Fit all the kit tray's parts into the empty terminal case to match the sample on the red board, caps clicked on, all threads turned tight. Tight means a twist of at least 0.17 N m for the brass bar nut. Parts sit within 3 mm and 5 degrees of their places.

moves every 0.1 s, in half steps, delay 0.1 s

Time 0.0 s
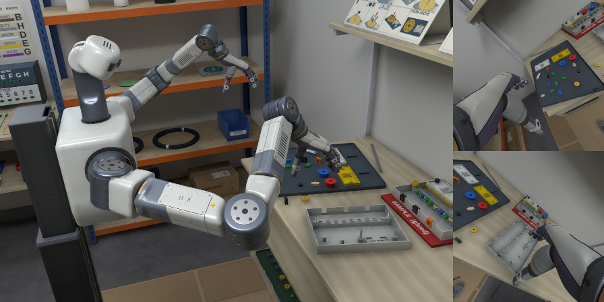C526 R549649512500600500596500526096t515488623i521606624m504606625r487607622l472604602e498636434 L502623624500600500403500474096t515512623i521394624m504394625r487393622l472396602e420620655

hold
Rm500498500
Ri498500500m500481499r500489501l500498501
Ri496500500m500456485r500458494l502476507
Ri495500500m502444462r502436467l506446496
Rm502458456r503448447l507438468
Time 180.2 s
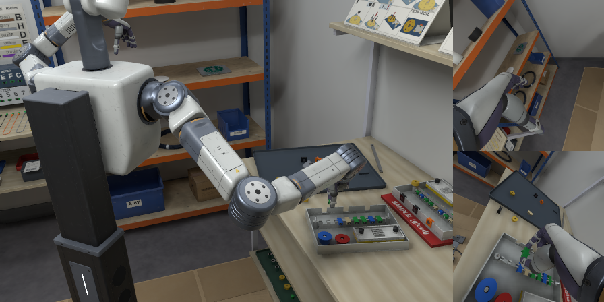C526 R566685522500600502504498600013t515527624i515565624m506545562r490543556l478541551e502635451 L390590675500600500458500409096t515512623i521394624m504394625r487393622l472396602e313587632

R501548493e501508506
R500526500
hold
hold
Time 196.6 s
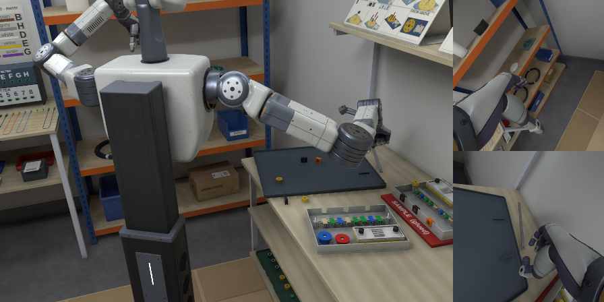C526 R620681599498600498568503573016t517524606i517567607m506544574r490540566l478539559e571628504 L402590682500600500475500403096t515512623i521394624m504394625r487393622l472396602e334587626

R538500568501562497500m500500501
R538504568501562497500t501504500i500500501m500500501r500500501l500500501
R540506577501564497500t500502499i500497499
R541514585499566498500t500500499i500499500
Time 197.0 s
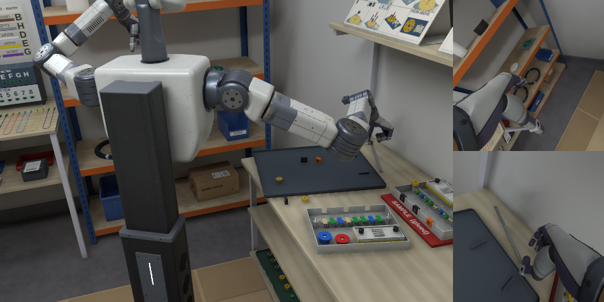C526 R628681612498600500592501538013t517526606i518566608m506544574r490540566l479539559e573632523 L402590682500600500475500403096t515512623i521394624m504394625r487393622l472396602e334587626

R543524588499566498500t500502499i500498499
R535542576498560496500t500501501i500501501
R521560554498550496500
R508566529499534498500
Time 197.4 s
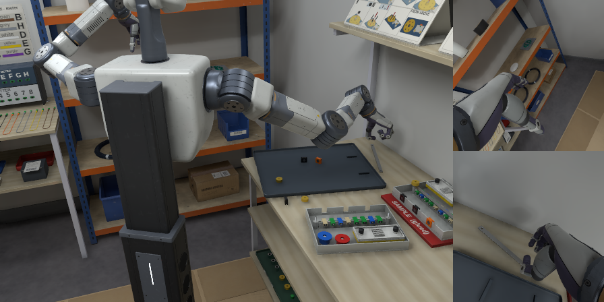C526 R637686627499600500600501497011t517528606i518565608m506543574r490540566l479539560e568638554 L402590682500600500475500403096t515512623i521394624m504394625r487393622l472396602e334587626

R502558510499520498500
R500538500499510498500
R497518499
hold
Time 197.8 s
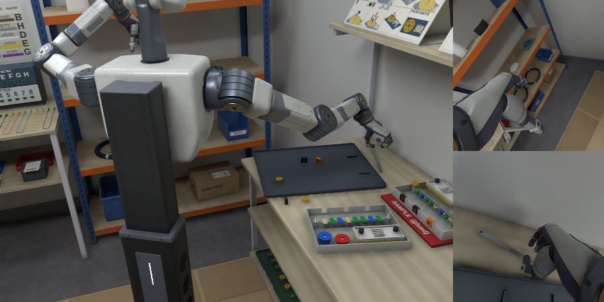C526 R637696630500600500599500484011t517528607i518565608m506543574r490540566l479539560e563637567 L402590682500600500475500403096t515512623i521394624m504394625r487393622l472396602e334587626

hold
hold
R500510500
R500518500
R500528500
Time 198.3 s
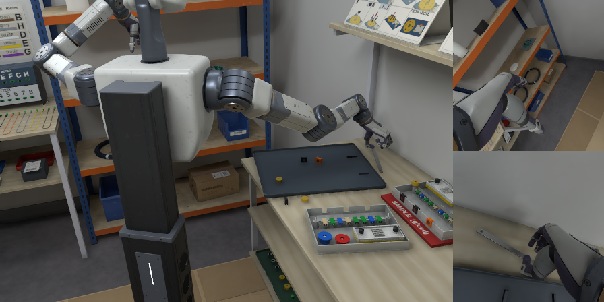C526 R637696630500600500599500483011t517528607i518565608m506543574r490540566l479539560e562638567 L402590682500600500475500403096t515512623i521394624m504394625r487393622l472396602e334587626

R500530500
R500530500
R500524500
R500514500
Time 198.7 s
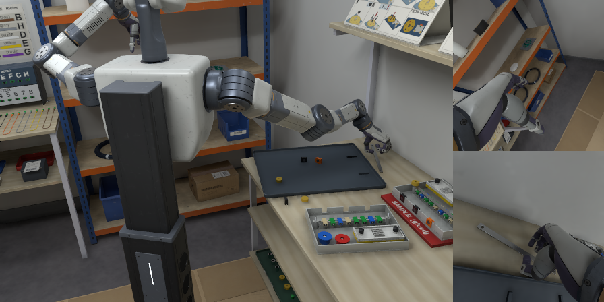C526 R637702630500600500599500483011t517528607i518565608m506543574r490540566l479539560e561638570 L402590682500600500475500403096t515512623i521394624m504394625r487393622l472396602e334587626

hold
hold
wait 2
R500504500
R500508500
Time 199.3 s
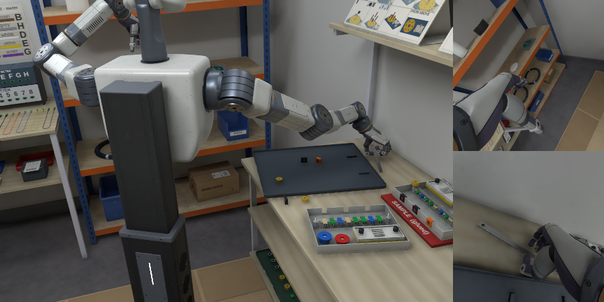C526 R637704630500600500599500483011t517528607i518565608m506543574r490540566l479539560e560638570 L402590682500600500475500403096t515512623i521394624m504394625r487393622l472396602e334587626

R500510500
R500510500
R500510500
R500508500
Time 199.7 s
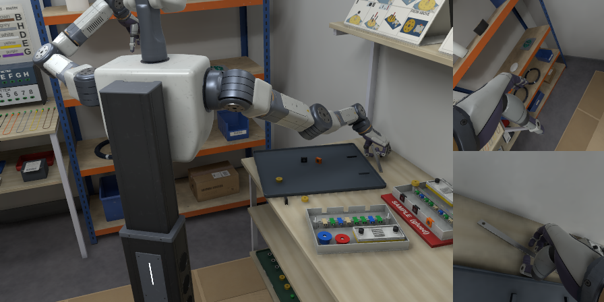C526 R637706629500600500599500483011t517528607i518565608m506543574r490540566l479539560e560638571 L402590682500600500475500403096t515512623i521394624m504394625r487393622l472396602e334587626

R500506500
R500506500
R500506500
R500508500
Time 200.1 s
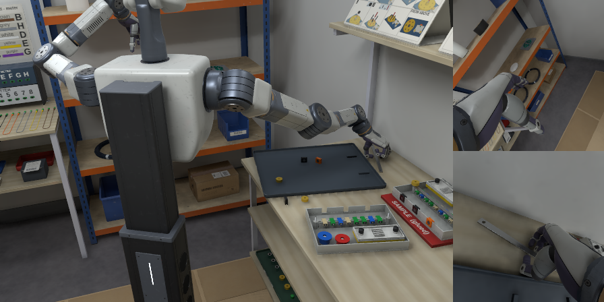C526 R637707630500600500599500483011t517528607i518565608m506543574r490540566l479539560e559638572 L402590682500600500475500403096t515512623i521394624m504394625r487393622l472396602e334587626

R500500500
hold
Ri499501500
hold
